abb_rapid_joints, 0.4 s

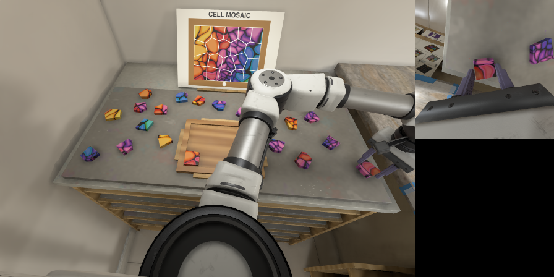R joints 10 94 90 91 86 90 136, 554 -456 52, -1 0 -100, 83 55 -1, 46. Torso joints 625. Base. Head 5 53. Camera 244 7 548, 60 5 -80, 9 -100 0
MoveAbsJ [9.7,94.0,89.6,90.9,85.5,90.2,135.8], vmax, fine, tool0;
g_MoveTo 46.2;
Set_torso [624.7];
Set_base [0.0,0.0,0.0];
Set_head [5.2,53.1];

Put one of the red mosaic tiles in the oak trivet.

MoveAbsJ [-2.2,97.2,86.3,104.3,81.8,91.7,111.7], vmax, fine, tool0;
g_MoveTo 40.4;
Set_base [-0.1,-0.1,0.0];
Set_head [5.1,53.0];
